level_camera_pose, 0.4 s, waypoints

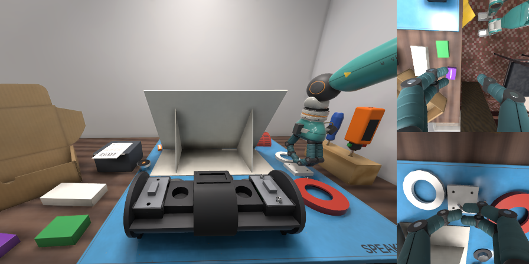R 326 239 390, -5 100 4, 12 4 -99, 0, tips 0 -10 130, 12 8 131, -12 4 130. L -297 100 112, 0 100 0, 1 0 -100, 53, tips 0 36 146, 12 -35 146, -12 -34 147. Base. Head -9 19. Camera 1085, 0 32 95, 100 0 0
R581560348495600504512504401000t500500500i500500500m500500500 L426525278500600500501500400053t500500500i500500500m500500500 B500500500 E500500

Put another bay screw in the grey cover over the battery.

R583560347501600509561506421000t500502499i500497499 Li500501500
